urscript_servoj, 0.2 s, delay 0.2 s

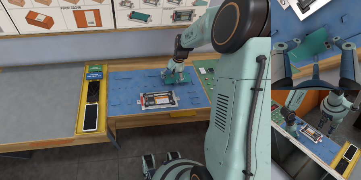R joints 7 32 98 1 40 -39, 498 -67 870, 2 -1 -100, 86 51 1, 71, tips 0 -45 146, 37 21 147, -37 22 146. Torso joints 254. Base. Camera 42 203 1488, 53 -6 -85, -10 -99 0
servoj([0.1257, 0.5580, 1.7109, 0.0216, 0.7021, -0.6737])
rq_move(128)
set_thumb([0.000, -0.045, 0.146])
set_index([0.037, 0.021, 0.147])
set_middle([-0.037, 0.022, 0.146])
set_torso([0.254])
set_base([0.000, 0.000, 0.0000])

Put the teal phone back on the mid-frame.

servoj([-0.0053, 0.4399, 1.9529, -0.0128, 0.5862, -0.5267])
rq_move(154)
set_thumb([0.000, -0.038, 0.145])
set_index([0.027, 0.017, 0.145])
set_middle([-0.026, 0.015, 0.144])
